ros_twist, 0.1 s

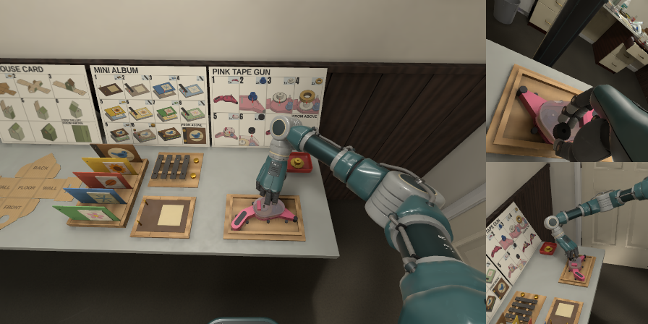R 484 -99 54, -1 1 -100, -93 36 1, 22, tips 15 29 125, 24 65 126, 6 65 125, -10 40 66, -21 39 60. Base. Head 0 52. Camera 129 -3 685, 61 0 -79, 0 -100 0

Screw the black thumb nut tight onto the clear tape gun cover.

twist: {linear: {x: -0.001, y: 0.003, z: -0.005}, angular: {x: 0.00, y: -0.04, z: -0.04}}
gripper: {position: 0.019}
thumb: {thumb_x: 0.000, thumb_y: 0.000, thumb_z: 0.000}
index: {index_x: -0.004, index_y: -0.021, index_z: -0.003}
middle: {middle_x: 0.000, middle_y: 0.000, middle_z: 0.000}
ring: {ring_x: 0.000, ring_y: 0.000, ring_z: 0.000}
little: {little_x: 0.000, little_y: 0.000, little_z: 0.000}
cmd_vel: {linear: {x: 0.000, y: 0.000}, angular: {z: 0.00}}
head: {pan: 0.00, tilt: 0.00}
